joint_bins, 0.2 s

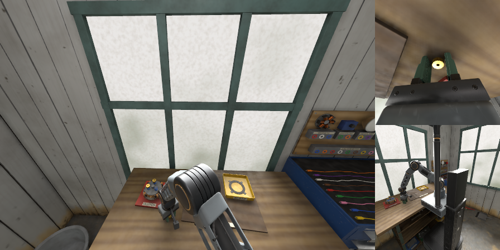R joints -39 45 104 0 30 -2, 413 282 15, 1 0 -100, -65 76 0, 32. Torso joints 574. Base. Camera 32 170 771, 89 3 -46, 4 -100 0

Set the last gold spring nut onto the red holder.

128 128 128 128 128 128 1 128 128 128 128
